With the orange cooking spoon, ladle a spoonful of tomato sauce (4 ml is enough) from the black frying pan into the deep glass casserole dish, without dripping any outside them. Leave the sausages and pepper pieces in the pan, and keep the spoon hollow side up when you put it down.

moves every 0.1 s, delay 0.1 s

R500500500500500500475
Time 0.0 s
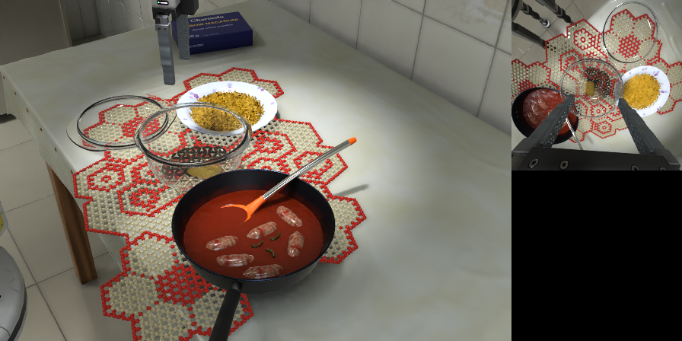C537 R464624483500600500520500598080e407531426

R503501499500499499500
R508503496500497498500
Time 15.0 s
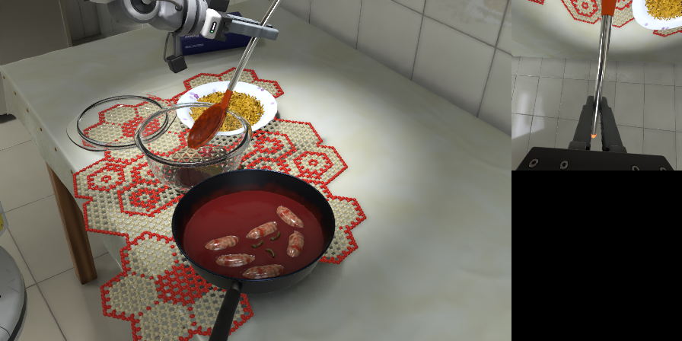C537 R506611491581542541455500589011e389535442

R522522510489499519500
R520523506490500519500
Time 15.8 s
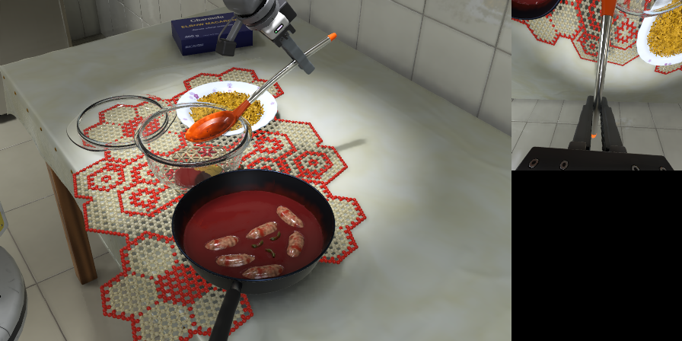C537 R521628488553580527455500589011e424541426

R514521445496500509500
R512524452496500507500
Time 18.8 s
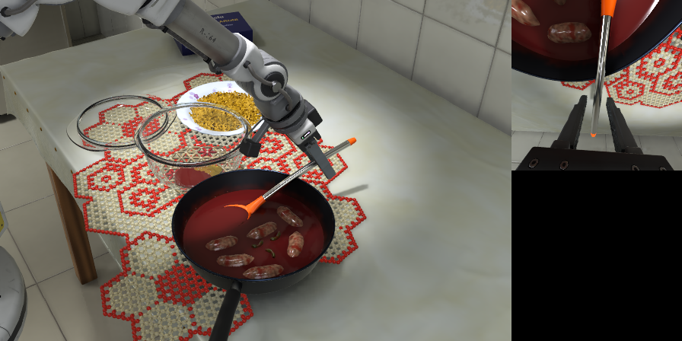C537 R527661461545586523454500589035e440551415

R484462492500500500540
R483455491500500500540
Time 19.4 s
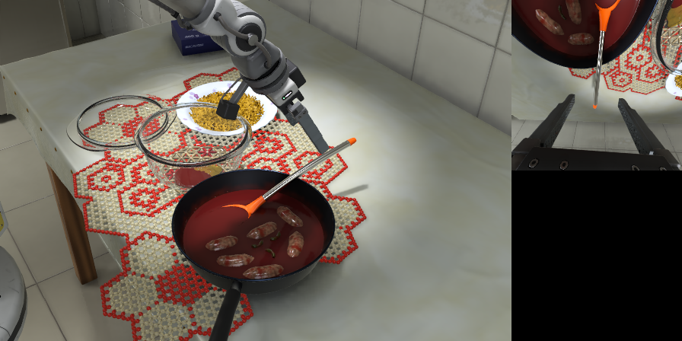C537 R519638457546586524455500589080e427536408

R495484497499500500500
R498492499
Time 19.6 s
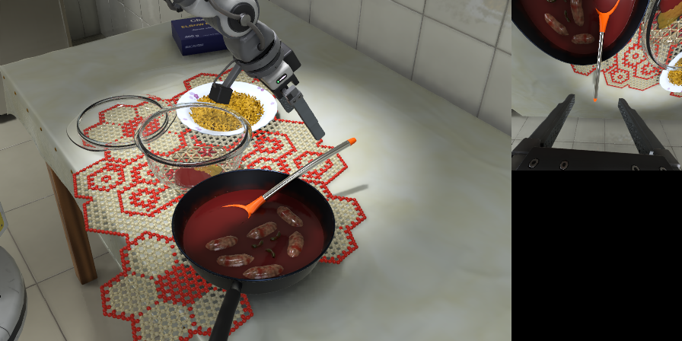C537 R517632456545586523454500589080e423533407

hold
hold
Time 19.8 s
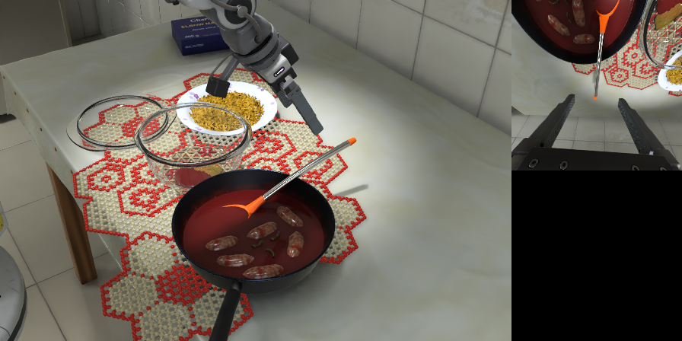C537 R516630455546586523454500589080e422532406

hold
hold
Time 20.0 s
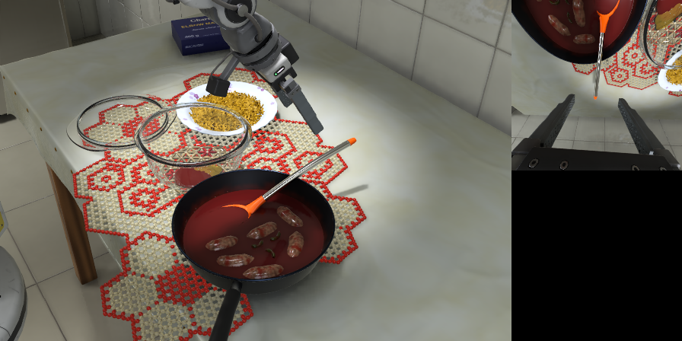C537 R516630455546586523454501589080e422532406

hold
hold
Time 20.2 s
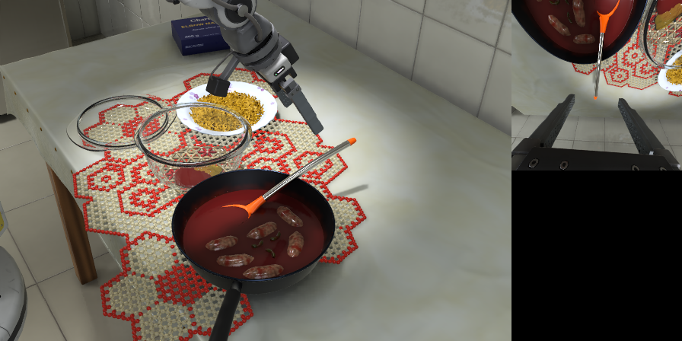C537 R516630455546586523454501589080e422532406

hold
hold
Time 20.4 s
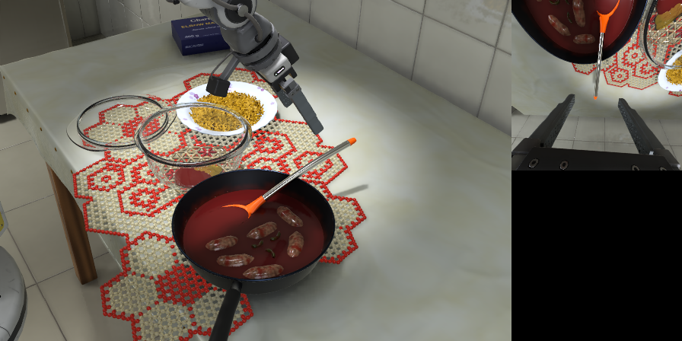C537 R516630455546586523454501589080e422532406

hold
hold
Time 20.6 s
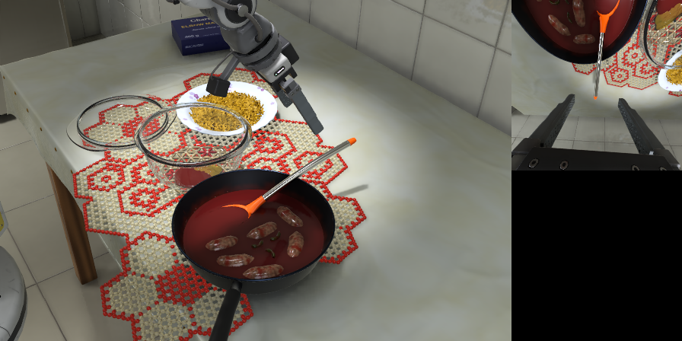C537 R516630455546586523454501589080e422532406

hold
hold
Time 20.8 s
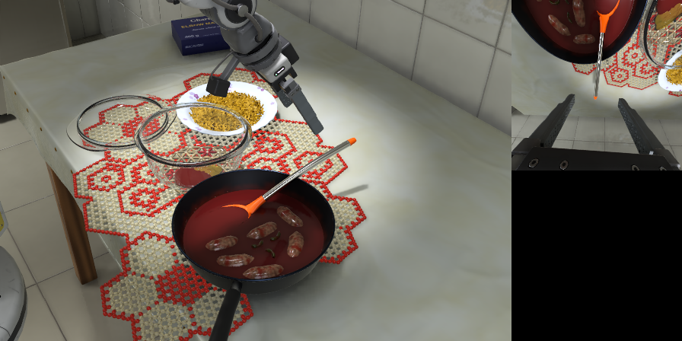C537 R516630455546586523454501589080e422532406

hold
hold
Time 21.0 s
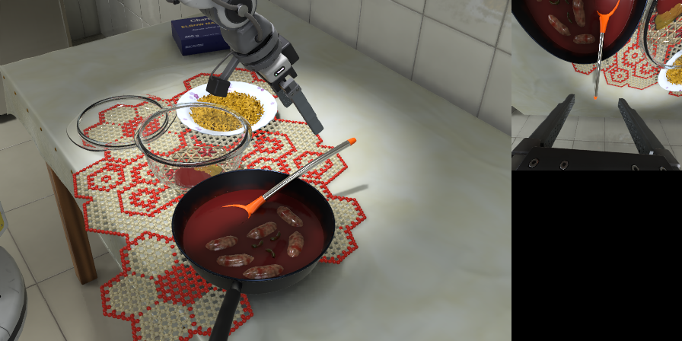C537 R516630455546586523454501589080e422532406

hold
hold
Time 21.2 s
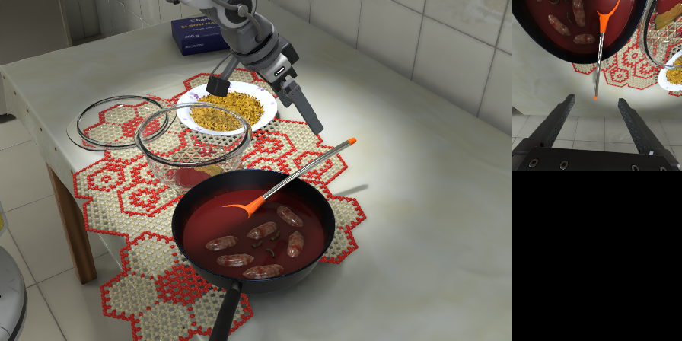C537 R516630455546586523454501589080e422532406

done
